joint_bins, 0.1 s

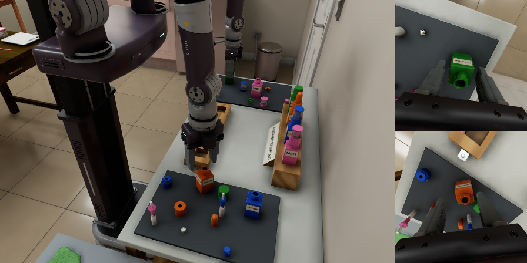R joints 11 33 43 95 -1 9 38, 381 -249 108, 0 0 -100, 74 67 0, 57. L joints 36 54 24 100 3 2 -33, 334 387 55, 0 0 -100, -10 99 0, 57. Torso joints 891. Base. Camera 524 -780 646, -22 75 -62, 96 29 1

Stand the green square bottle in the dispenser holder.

128 128 128 128 128 128 128 155 128 128 128 128 127 128 129 95 128 128 128 128
